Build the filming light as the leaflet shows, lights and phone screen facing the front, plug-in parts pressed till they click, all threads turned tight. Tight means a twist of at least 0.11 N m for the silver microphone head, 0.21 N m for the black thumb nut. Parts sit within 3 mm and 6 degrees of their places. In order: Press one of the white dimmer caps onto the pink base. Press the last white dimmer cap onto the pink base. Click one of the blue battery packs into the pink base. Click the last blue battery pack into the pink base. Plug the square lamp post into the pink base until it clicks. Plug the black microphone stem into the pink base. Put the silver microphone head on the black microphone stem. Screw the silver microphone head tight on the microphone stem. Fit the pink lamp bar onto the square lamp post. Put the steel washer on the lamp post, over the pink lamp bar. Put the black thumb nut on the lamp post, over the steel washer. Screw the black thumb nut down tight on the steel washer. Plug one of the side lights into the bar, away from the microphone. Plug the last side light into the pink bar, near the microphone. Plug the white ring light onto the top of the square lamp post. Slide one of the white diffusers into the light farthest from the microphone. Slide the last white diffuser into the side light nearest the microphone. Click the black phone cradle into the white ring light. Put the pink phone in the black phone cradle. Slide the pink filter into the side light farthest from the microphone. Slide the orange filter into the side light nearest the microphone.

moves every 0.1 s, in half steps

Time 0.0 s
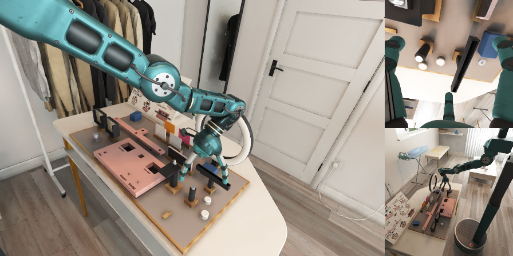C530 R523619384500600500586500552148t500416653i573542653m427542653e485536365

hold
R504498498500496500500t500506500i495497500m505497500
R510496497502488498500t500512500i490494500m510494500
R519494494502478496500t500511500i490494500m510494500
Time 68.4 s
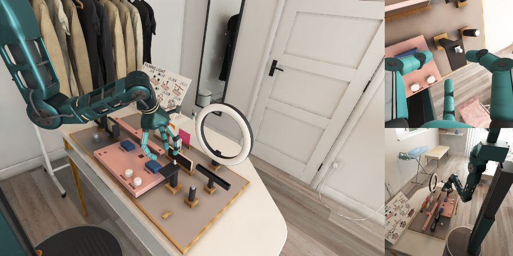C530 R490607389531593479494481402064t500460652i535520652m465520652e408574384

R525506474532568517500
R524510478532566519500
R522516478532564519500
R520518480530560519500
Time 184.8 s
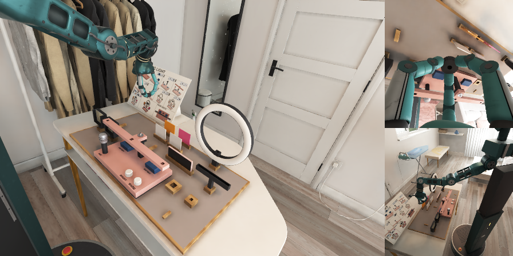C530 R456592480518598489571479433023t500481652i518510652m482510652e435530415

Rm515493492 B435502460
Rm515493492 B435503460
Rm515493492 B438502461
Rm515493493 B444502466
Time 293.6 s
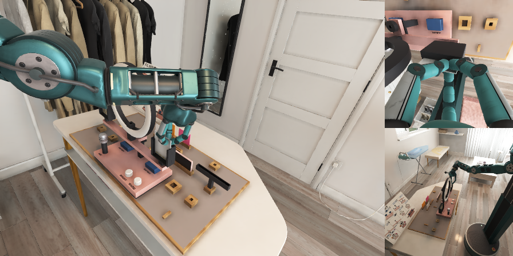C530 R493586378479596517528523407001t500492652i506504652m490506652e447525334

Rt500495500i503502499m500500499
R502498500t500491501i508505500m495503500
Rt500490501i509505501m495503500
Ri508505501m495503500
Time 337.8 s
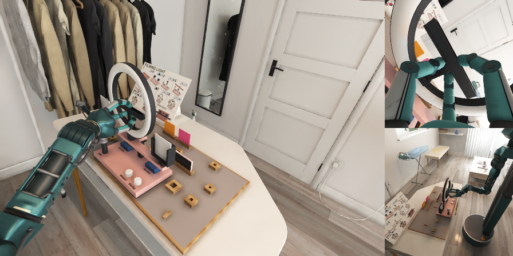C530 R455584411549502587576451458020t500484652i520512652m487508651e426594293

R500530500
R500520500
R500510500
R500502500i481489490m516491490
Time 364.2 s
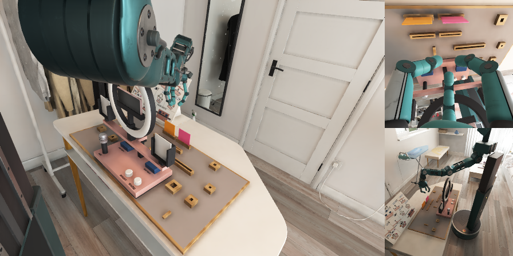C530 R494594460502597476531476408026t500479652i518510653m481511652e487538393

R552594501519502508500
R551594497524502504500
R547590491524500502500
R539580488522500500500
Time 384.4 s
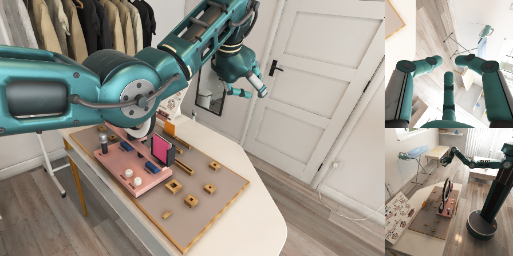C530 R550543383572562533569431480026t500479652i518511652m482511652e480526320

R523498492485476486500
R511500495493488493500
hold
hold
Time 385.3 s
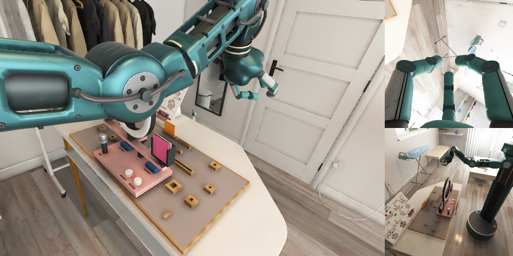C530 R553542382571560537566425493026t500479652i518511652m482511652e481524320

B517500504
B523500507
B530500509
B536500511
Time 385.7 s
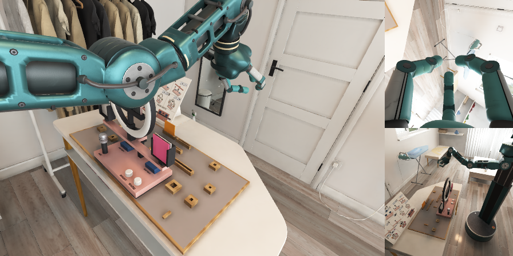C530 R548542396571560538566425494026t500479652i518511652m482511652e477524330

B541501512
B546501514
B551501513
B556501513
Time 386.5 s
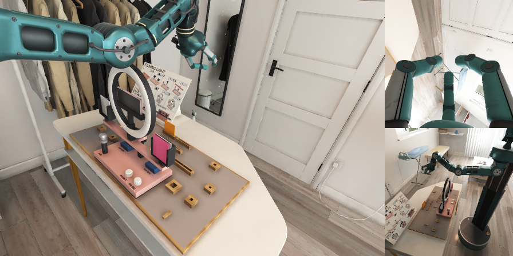C530 R520543455567560544567425500026t500479652i518511652m482511652e457524381

B570501518
B571501519
B572501519
B572501519
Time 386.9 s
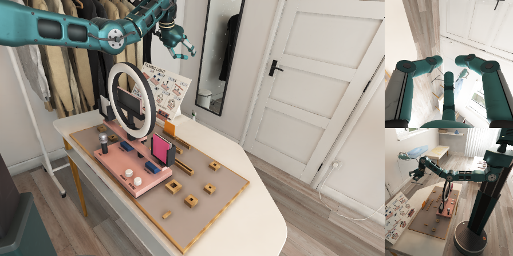C530 R500543491564560548566425504026t500479652i518511652m482511652e441524413

B571501519
B569501518
B567501518
B565501517
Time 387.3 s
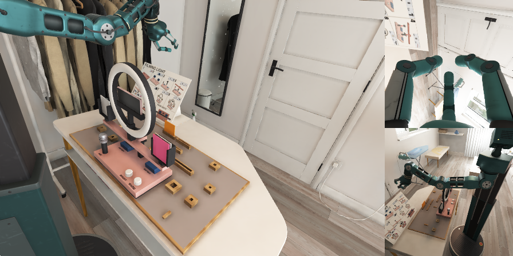C530 R479543524561560551566425508026t500479652i518511652m482511652e424524443

B562501516
B557501515
B553501514
B548501512
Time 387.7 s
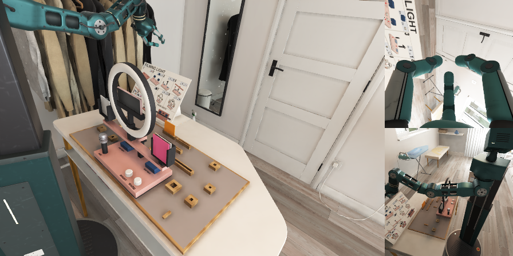C530 R460543551559560554566425511026t500479652i518511652m482511652e409524468

B542501510
B537501508
B531501507
B525500505
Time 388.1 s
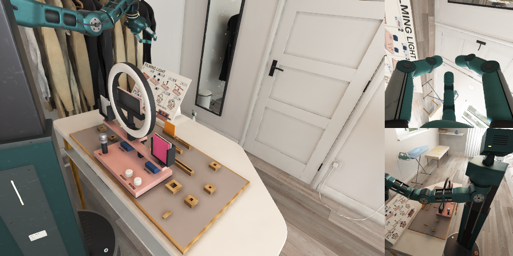C530 R447543567557560556565425513026t500479652i518511652m482511652e398524484

B518500503
B511500503
B505500502
hold
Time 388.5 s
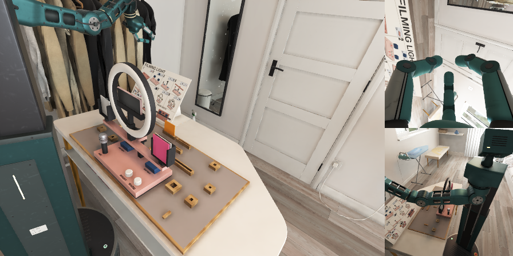C530 R444543571557560556565425513026t500479652i518511652m482511652e394524489

hold
hold
R498500502
hold
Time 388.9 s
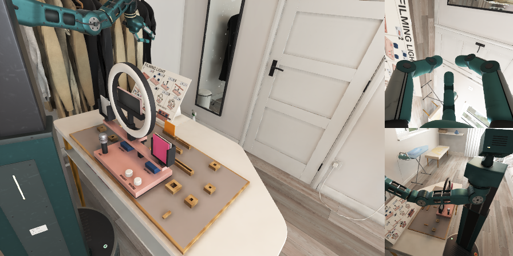C530 R445542570557560556565425513026t500479652i518511652m482511652e394524489

hold
hold
hold
R507506495496494498500
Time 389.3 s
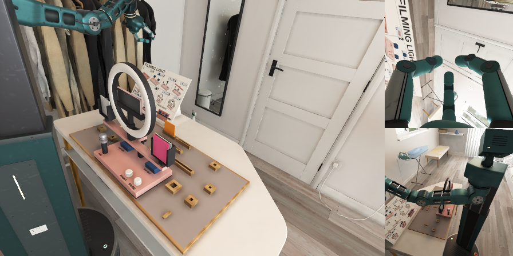C530 R445543570557560556565425514026t500479652i518511652m482511652e394524489

R517516490493484493500
R532532477485470488500
R544546464477458486500
R551560449473446485500
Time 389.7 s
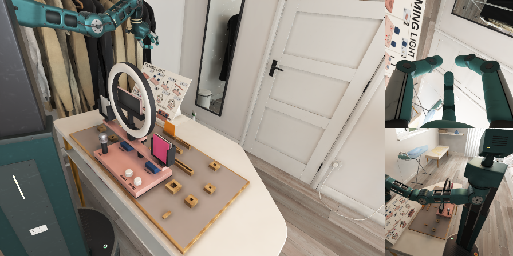C530 R452551564547563562551423539026t500479652i518511652m482511652e399526486

R550568439471440485500
R547572432471438487500
R541570430473440487500
R537566427475444488500
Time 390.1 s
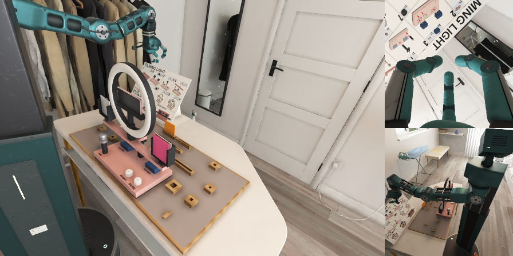C530 R461567549524573564518432571026t500479652i518511652m482511652e408530478

R536566423477446488500
R536562423477448486500
R536562421477448486500
R536560421477450486500
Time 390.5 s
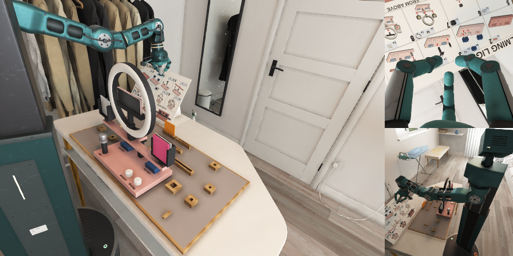C530 R469581532507582557481445581026t500479652i518511652m482511652e413536470

R536562419477452484500
R534560419477452484500
R532558419475450484500
R530558419473450485500
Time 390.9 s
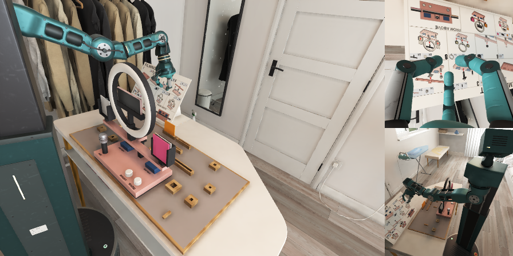C530 R476595513498590543445463575026t500479652i518511652m482511652e415543463

R528558418473450485500
R526558416473450487500
R526558416473450487500
R526558418473450487500
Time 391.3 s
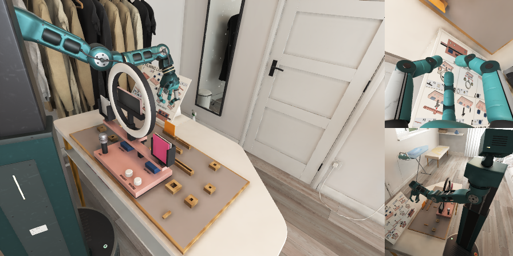C530 R482608494494597522417483553026t500479652i518511652m482511652e416550456

R524558418473452487500
R523556426475456488500
R520550436479462490500
R515536453485472492500
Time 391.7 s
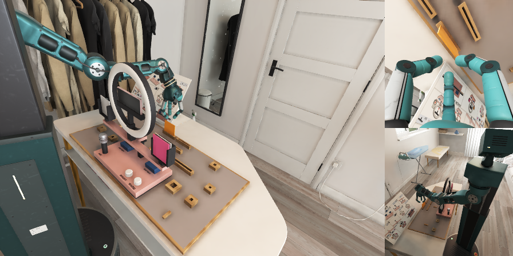C530 R487619478497600503404497527026t500479652i518511652m482511652e414558450

R509522473491484493500
R503510486496492496500
hold
hold
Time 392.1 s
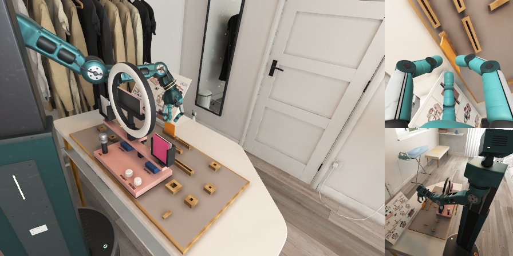C530 R488621476500600500402500521026t500479652i518511652m482511652e413561448

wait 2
R498504502
R498512502
R498520500
R498524500t500503500i498499500m502499500
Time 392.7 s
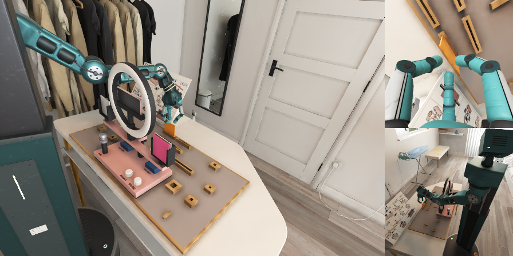C530 R488624476500600500402500521026t500479652i518511652m482511652e413561448

R498522500t500505500i496498500m503498500
R500516500t500505500
R500508500t500505500i496498500m504498500
Rt500505500i496498500m504498500
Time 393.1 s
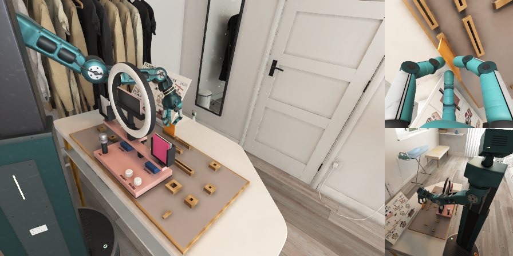C530 R488627476500600500402500521017t500484653i515509652m485509652e413560448

Rt500505500i496498500m504498500
Rt500505500i496498500m504498500
Rt500505500i496498500m504498500
Rt500505500i496498500m504498500
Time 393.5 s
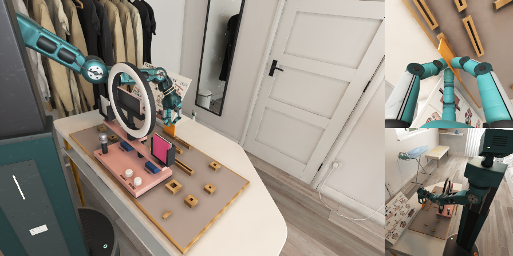C530 R488627476500600500402500521007t500490653i511506653m489506652e413561448

Rt500500499i500500499m504498500
Rt500499499i500500499m504498500
Rm505497500
Rt500502499i497499499m502499499
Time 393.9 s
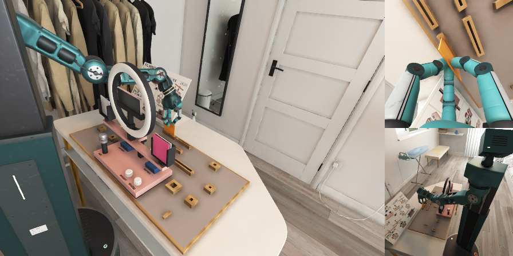C530 R488627476500600500402500521005t500490652i512507653m493504653e413561448

Rt500505498i493496497m505497496
Rt500509496i489494494m509495493
Rt500509496i488493493m510494493
hold
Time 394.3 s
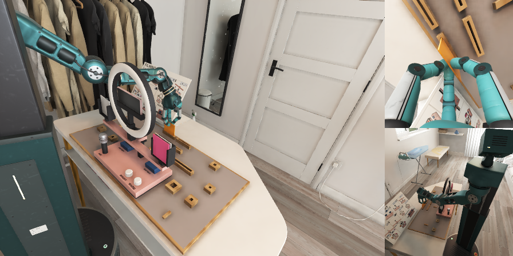C530 R488627476500600500402500521001t500493652i510506652m494504652e413561448

hold
R500486500
R500472502
R497462506
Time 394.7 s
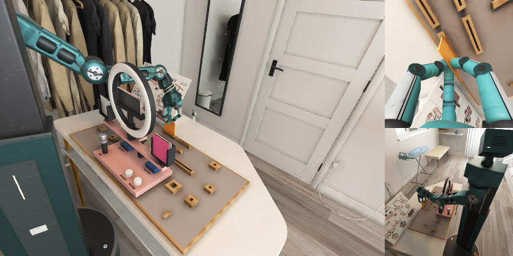C530 R488623476500600500402500521001t500493652i510506652m494504652e413561448

R494454516
R488448539500500502500
R480444562499498506500
R470444575499498506500
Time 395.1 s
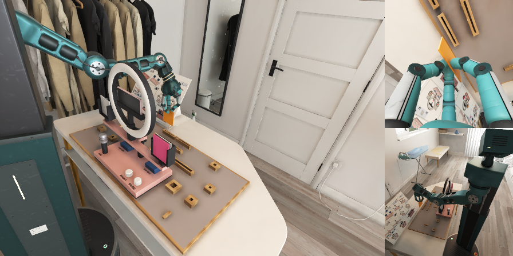C530 R484612486498600500402498520001t500493652i510506652m494504652e413558452

R464444583499498506500
R460446582497496506500
R456446580497496506500
R450446578499498506500
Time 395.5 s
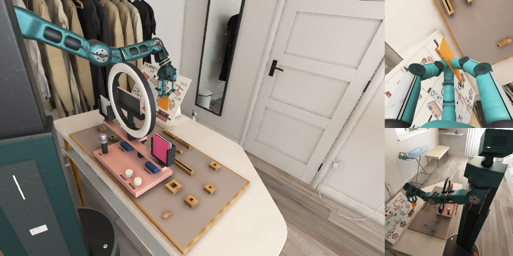C530 R475600504494600499402494518001t500493652i510506652m494504652e412548464

R448448575499498506500
R445448573499496506500
R441448571
R437450568500498504500
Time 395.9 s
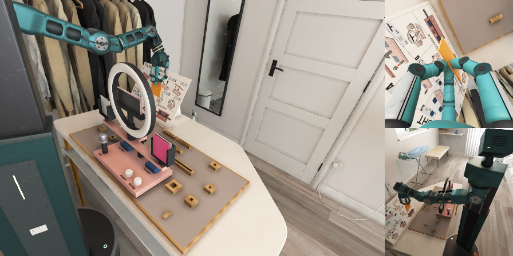C530 R462589520491600498402491516001t500493652i510506652m494504652e408540474

R435450566500496504500
R431450564
R428452561502496502500
R426454559
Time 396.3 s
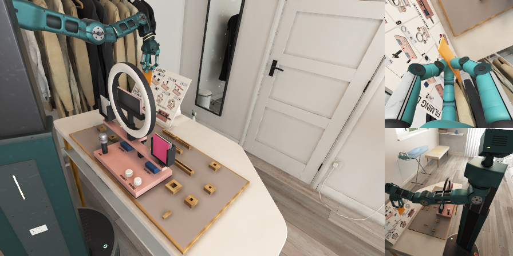C530 R447578534489599499401489513001t500493652i510506652m494504652e401532483

R424454555500496502500
R420454552500496502500
R417456550502496502500
R415458546504494502500
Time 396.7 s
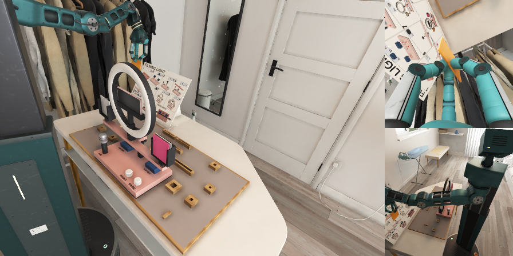C530 R429568546488599499401488510001t500493652i510506652m494504652e392525490

R415460544504494500500
R416464538504494500500
R420468532504494500500
R442480522504496502500
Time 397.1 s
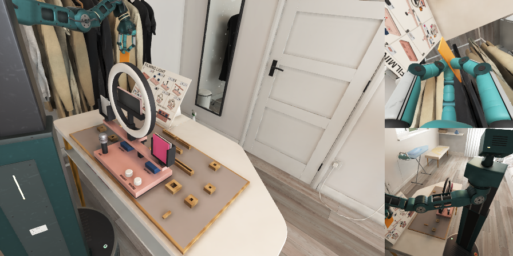C530 R412561554488599502401488505001t500493652i510506652m494504652e382524495

R465488513
R483494504502498500500
hold
hold
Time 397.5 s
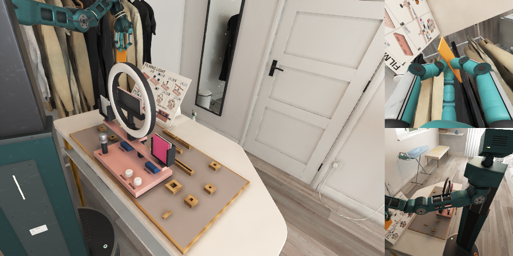C530 R408560555488599503401488504001t500493652i510506652m494504652e379524495

R500500500500500502500
R500500500 B495500495
B487500486
B478500476
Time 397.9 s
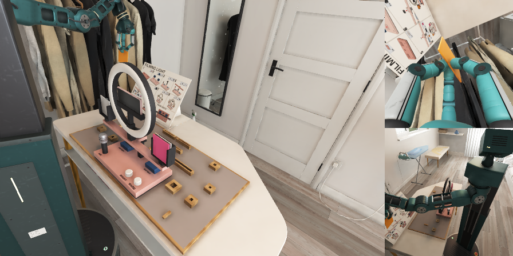C530 R414560552488599503401488507001t500493652i510506652m494504652e382524493

R509496491 B469501466
R509496491 B461502457
B454502450
B448503445
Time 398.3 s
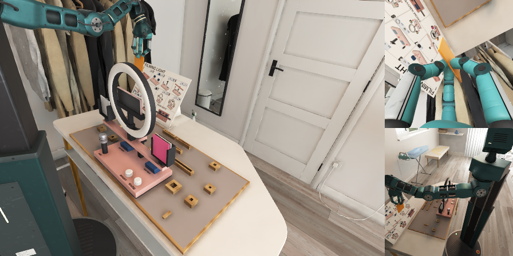C530 R443560526488599504403487520001t500493652i510506652m494504652e401524475

R498498498 B442503438
R500498496 B437504434
B434504430
B432505427
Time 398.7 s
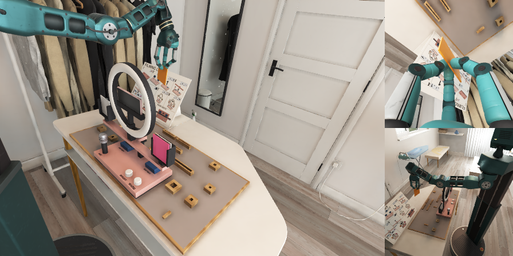C530 R480560481489599507409487540001t500493652i510506652m494504652e428523441

R498496496 B431505426
B432505428
B434505431
B436504433
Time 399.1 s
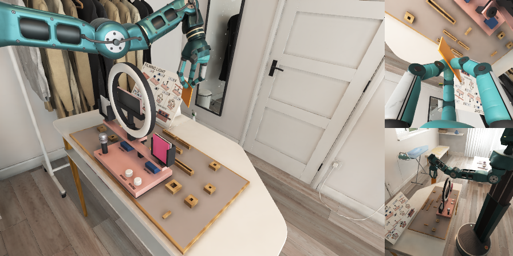C530 R508560425491599510421487560001t500493652i510506652m494504652e448523398

B440504438
B446503442
B452503449
B458502456
